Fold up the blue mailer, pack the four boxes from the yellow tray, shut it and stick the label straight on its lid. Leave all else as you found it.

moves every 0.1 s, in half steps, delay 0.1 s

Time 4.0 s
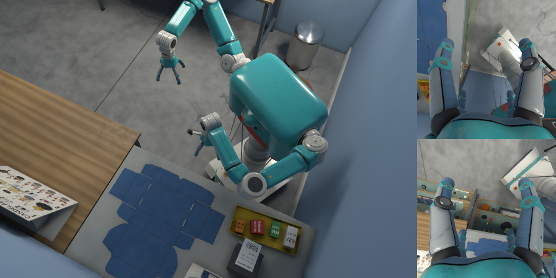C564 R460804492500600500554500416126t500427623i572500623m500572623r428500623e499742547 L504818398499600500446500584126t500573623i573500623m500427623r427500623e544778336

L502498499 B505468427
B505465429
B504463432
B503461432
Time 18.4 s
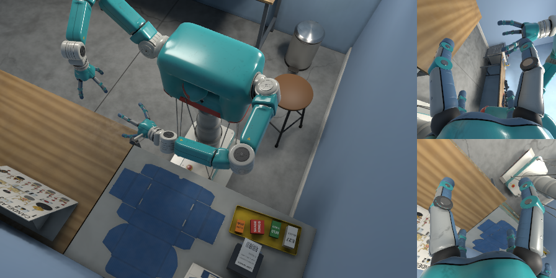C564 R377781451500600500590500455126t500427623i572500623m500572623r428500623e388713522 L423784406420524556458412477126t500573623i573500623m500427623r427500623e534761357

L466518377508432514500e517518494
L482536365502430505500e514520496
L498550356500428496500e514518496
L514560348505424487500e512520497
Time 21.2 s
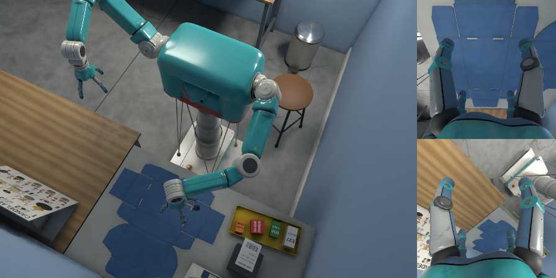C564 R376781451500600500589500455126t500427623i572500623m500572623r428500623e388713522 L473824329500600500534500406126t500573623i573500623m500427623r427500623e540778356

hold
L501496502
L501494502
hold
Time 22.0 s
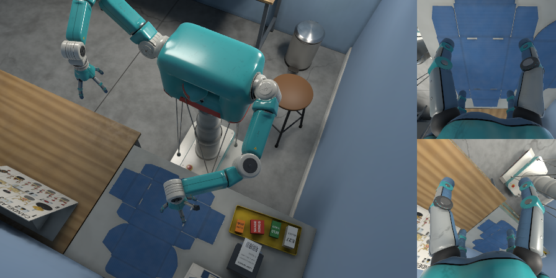C564 R376781451500600500589500455126t500427623i572500623m500572623r428500623e388713522 L473824330500600500534500406126t500573623i573500623m500427623r427500623e540778356

R508502499496498495500
R515506493491498489500
R519508489488496483500e493514508
R526510484485494481500e491514509
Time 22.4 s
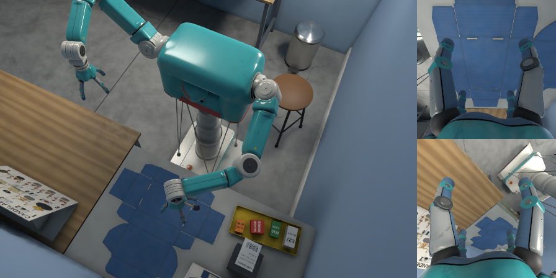C564 R379782450506600496590493457126t500427623i572500623m500572623r428500623e387715523 L473824329500600500534500406126t500573623i573500623m500427623r427500623e540778356

R535510480480494476500e485522511
R541510475475492470500e482528513
R545508469472492467500
R552504461468492464500
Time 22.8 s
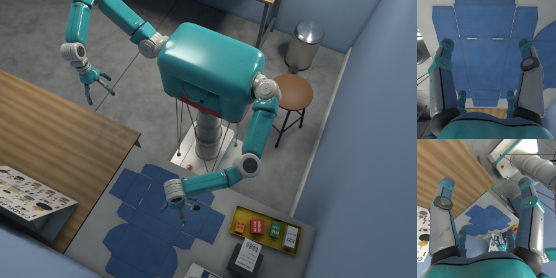C564 R387784445526595481588469465126t500427623i572500623m500572623r428500623e384719525 L473824330500600500534500406126t500573623i573500623m500427623r427500623e540778356

R556498455465492461500
R558492449463494458500e470548501
R561486446461496458500e467552495
R563480441461498458500e466550489
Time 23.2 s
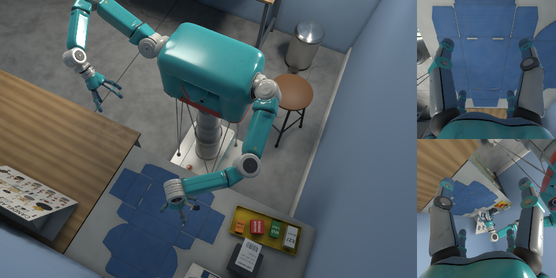C564 R399783434553575461575437481126t500427623i572500623m500572623r428500623e379727526 L473824330500600500534500406126t500573623i573500623m500427623r427500623e540778356

R562476439463500458500e467548480
R560474438465502457500e467548471
R557474437468506459500e468544464
R558478439476508462500e469538457
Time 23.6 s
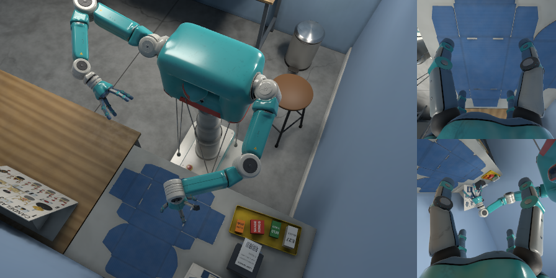C564 R413778420572542445551414501126t500427623i572500623m500572623r428500623e371738521 L473824330500600500534500406126t500573623i573500623m500427623r427500623e540778356

R556486439485510467500e471532447
R557498441492512473500e475524436
R552510437497516479500e478522427
R527518415495526494500e481524419
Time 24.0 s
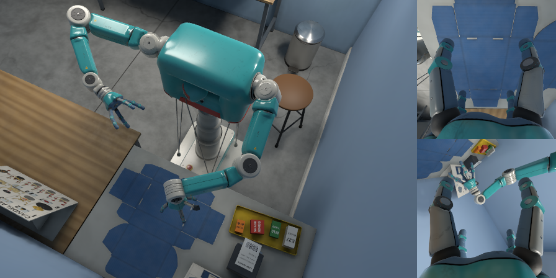C564 R425776407574520436531405506126t500427623i572500623m500572623r428500623e365745510 L473824330500600500534500406126t500573623i573500623m500427623r427500623e540778356

R485518390490538511500e483536420
R453520383489544525500
R441526390495544528500e491564436
R442536408504542527500e499568439
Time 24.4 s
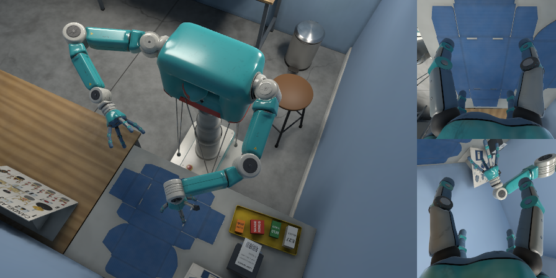C564 R421780383552521417541409503126t500427623i572500623m500572623r428500623e362753493 L473824329500600500534500406126t500573623i573500623m500427623r427500623e540777356

R447546427514536526500e501568449
R454556442523528522500e506572451
R467564462531520519500e511570456
R480570480534510517500e515570460
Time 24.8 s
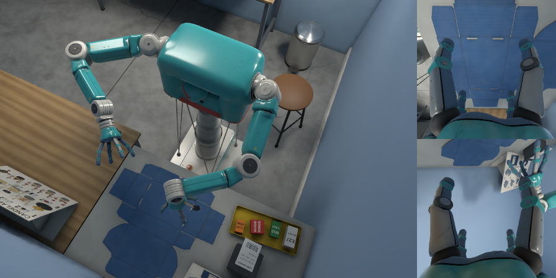C564 R410792368527539412554418481126t500427623i572500623m500572623r428500623e362767480 L473824329500600500534500406126t500573623i573500623m500427623r427500623e540778356

R491572495539502513500e517568466
R503570507542494510500e521568469
R513564518540486506500e524564471
R521558528536480501500e525560478
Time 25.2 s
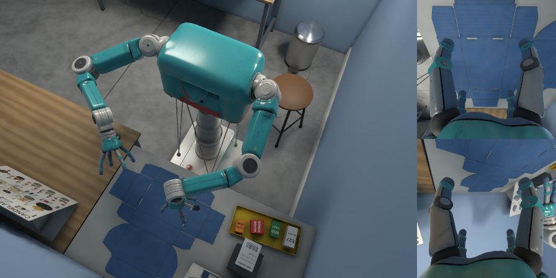C564 R409809367524564427562432460126t500427623i572500623m500572623r428500623e366781472 L473824329500600500534500406126t500573623i573500623m500427623r427500623e540778356

R528550531533476496500e525554482
R531542534530472493500e525548482
R532534536525470493500e525544487
R530524537520472491500e524540489
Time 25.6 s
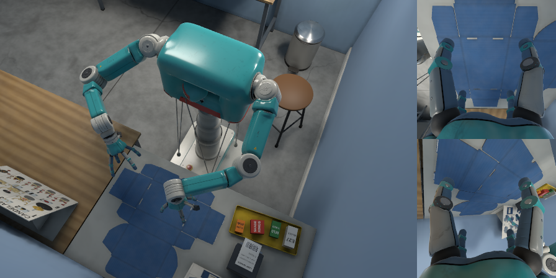C564 R415820375538578450568440457126t500427623i572500623m500572623r428500623e372793468 L473824329500600500534500406126t500573623i573500623m500427623r427500623e540778356

R528516533517474490500e520534491
R525514530513478490500e518528492
R520508524509480491500e515524495
R515504519507484492500e514518496
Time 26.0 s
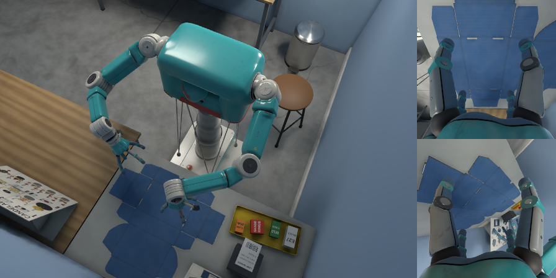C564 R421824382551580468571440463126t500427623i572500623m500572623r428500623e376801466 L473824329500600500534500406126t500573623i573500623m500427623r427500623e540778356

R511502515506490493500e508512499
R506498508503494497500e504506500
R502498505
hold
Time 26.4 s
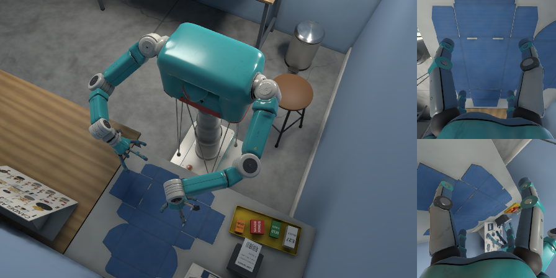C564 R423825384556579474571438467126t500427623i572500623m500572623r428500623e378804466 L473824329500600500534500406126t500573623i573500623m500427623r427500623e540778356

hold
hold
hold
hold
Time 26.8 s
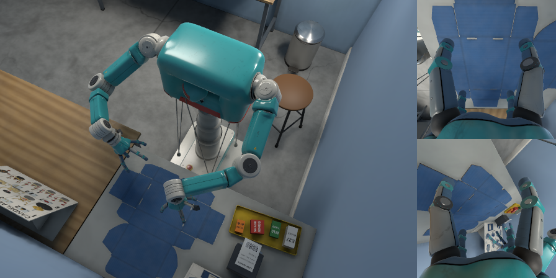C564 R423825384556579474571438466126t500427623i572500623m500572623r428500623e378804466 L473824329500600500534500406126t500573623i573500623m500427623r427500623e540778356

R501494502
hold
hold
R503504501t500501500i499500500m500499500r501500500 L497506503t500499500i499500500m500501500r501500500
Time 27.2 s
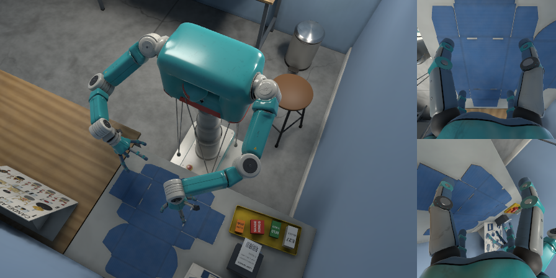C564 R423824384556579474571439466126t500427623i572500623m500572623r428500623e378803466 L473824329500600500534500406126t500573623i573500623m500427623r427500623e540778356

R506546499t500509500i491500500m500491500r509500500 L482548508t500491500i491500500m500509500r509500500
R512588497500502500500t500512500i488500500m500488500r512500500 L467592515t500488500i488500500m500512500r512500500
R510594498t500511500i489500500m500489500r511500500 L469600514t500489500i489500500m500511500r511500500
R508576499498500501500t500508499i490500499m500490499r510500499 L480586509t500491500i489500500m500511500r511500500
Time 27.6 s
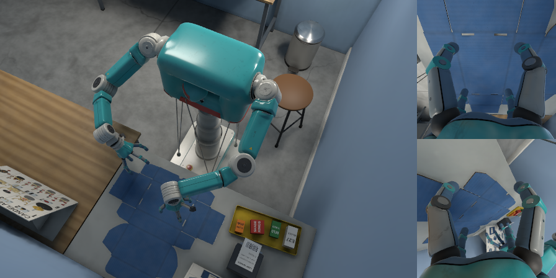C564 R424837384556579474571438466113t500437624i563500624m500563624r437500624e380808467 L468837331500600500534500406113t500563623i563500624m500437624r437500624e536782359

R508566499t500506500i489500500m500489500r511500500 L494576505t500494500i496500500m500504500r504500500
R506556499t500505500i489500500m500489500r511500500 L500564504t500495500i496500500m500504500r504500500
R503534501t500506500i488500500m500488500r512500500 L501538502t500502500i495500500m500505500r505500500
Rt500503500i489500500m500489500r511500500 Lt500490501i475500499m500525499r525500499
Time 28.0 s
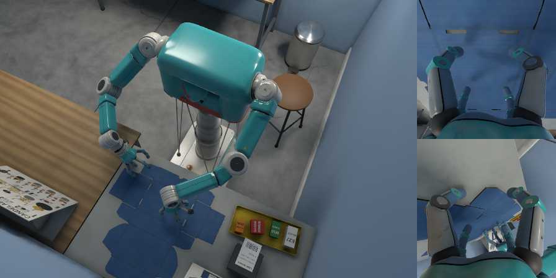C564 R425849383555579473572439466087t500450623i551500623m500551623r449500623e384813468 L467853332500600500534500406099t500555624i557500623m500443624r443500623e531790364

Rt500502501i489500500m500489500r511500500 Lt500499500i499500500m500501500r501500500
Rt500502501i488500500m500488500r512500500 L502496499500502500500t500487500i483500499m500517499r517500499
Rt500503501i488500500m500488500r512500500 Lt500503499i511500500m500489500r489500500
Rt500508501i488500500m500488500r512500500
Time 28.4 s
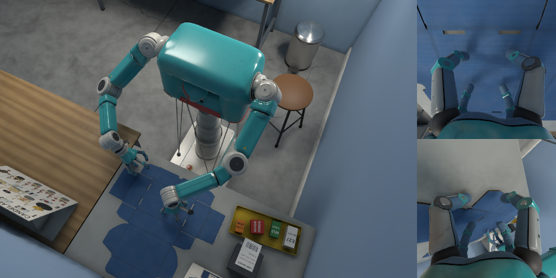C564 R425850383554580473572439466066t500459622i538500623m500538623r462500623e385813469 L467854332500600500533500406079t500549624i544500624m500456624r456500624e531790364

R505504502t500511501i487500500m500487500r513500500 L500498500
Rt500511501i488500500m500488500r512500500 Li506500499m500494499r494500499
Rt500511501i494500500m500494500r506500500
Rt500507500i496500499m500496499r504500499
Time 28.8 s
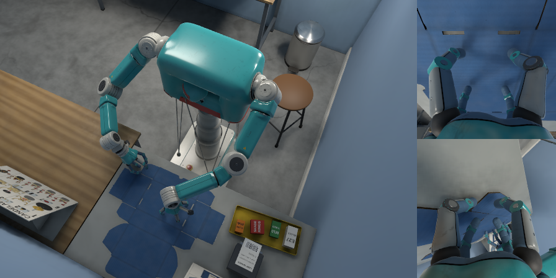C564 R425852383555579474571439466041t500471623i525500624m500525624r475500624e385814469 L467854332500600500533500406095t500554623i554500624m500446624r446500624e531790364

Rt500512495i482500492m500482492r518500492
Rt500503499i498500499m500498499r502500499 L501498502
Rt500510496i487500494m500487494r513500494 L501504502
Rt500497502i505500503m500505503r495500503 L501510502
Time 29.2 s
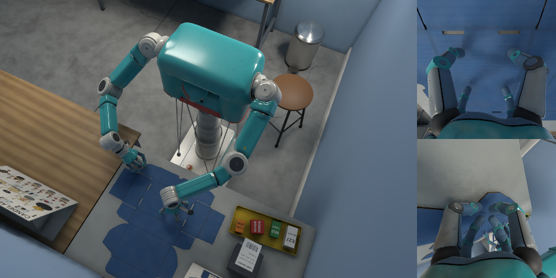C564 R425851383556579473571438466022t500480621i515500620m500515620r485500620e385814469 L467854332500600500533500406095t500554623i554500623m500446623r446500623e531790364

Rt500504499i494500498m500494498r506500498 L501512502
Rt500496503i508500504m500508504r492500504 L501510502
L501512502
L502518504
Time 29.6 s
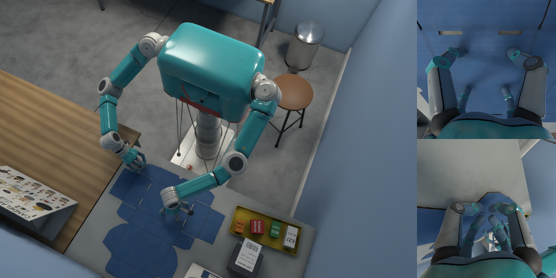C564 R426851383556579473571438466021t500481622i516500621m500516621r484500621e385814469 L467856332499600500533500406095t500554623i555500623m500445623r446500623e530791365

Rt500499500 L502522504
L502526504
Lr499500501
Lt500501500i499500501r498500501
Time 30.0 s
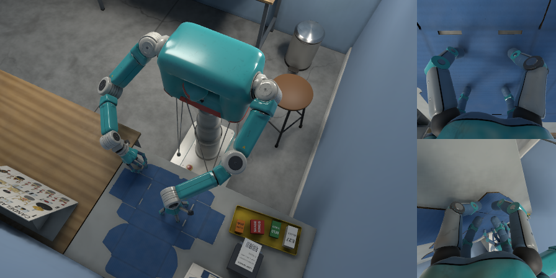C564 R426851383555579473571438466028t500479623i521500623m500521623r479500623e385814469 L466856332499600500533500406096t500554623i555500622m500445623r446500622e530791365

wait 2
L503526503m500500501
R499502498 L503530503i498500502r497500501
R499508498
R499510498
R498510496
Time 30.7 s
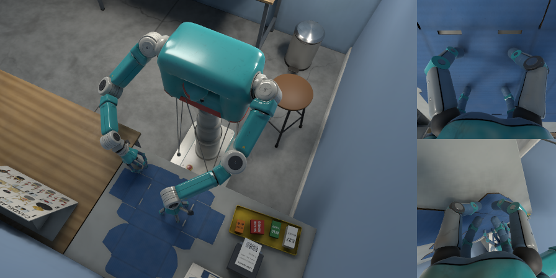C564 R426852384555579473571438466028t500479623i521500623m500521623r479500623e385814469 L466856332499600500533500406096t500555623i555500623m500445623r447500623e529791365

R499510498 Lr496500502
R499510498 Li497500502m500501501
R499500498 Lr495500502
Rt500498501
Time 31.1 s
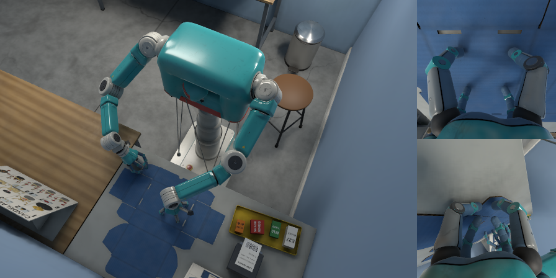C564 R425854383555579473571438466027t500481622i521500623m500521623r479500623e386815469 L466856332499600500533500406097t500555623i556500623m500445623r447500623e529791365

Li496500501r494500500
Lr493500500
hold
Rt500498501 Li495500501m500501500
Lr492500500
R502500495
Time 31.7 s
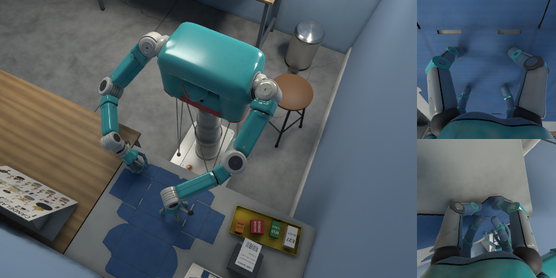C564 R426854384555579473571438466028t500480623i521500623m500521623r479500623e386815469 L466856332499600500533500406097t500555623i556500623m500445624r447500624e529791365

R506500493 Lr491500500
R508500494t500498501 Li494500502
R508500494
R509500491 Lm500501500r490500499
